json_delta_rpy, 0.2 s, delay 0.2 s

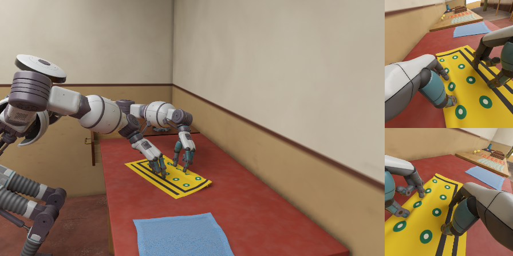R 749 -406 821, 28 15 -95, 47 -88 -1, 36, tips 21 19 153, 21 97 155, 9 54 93. L 857 -346 821, -28 -15 -95, -46 89 0, 36, tips 21 -19 153, 21 -97 155, 9 -54 93. Base. Camera 655 -1689 1379, 18 95 -26, 98 -18 4

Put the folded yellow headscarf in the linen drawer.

{"right": {"grip": 0.28, "thumb": {"thumb_x": 0.0, "thumb_y": 3.6, "thumb_z": 0.0}, "index": {"index_x": 0.1, "index_y": -2.7, "index_z": -0.1}}, "left": {"position": {"x": 0.0, "y": -0.1, "z": 0.5}, "grip": 0.27, "thumb": {"thumb_x": 0.2, "thumb_y": -3.6, "thumb_z": 0.0}, "index": {"index_x": 0.2, "index_y": 3.3, "index_z": 0.0}}}
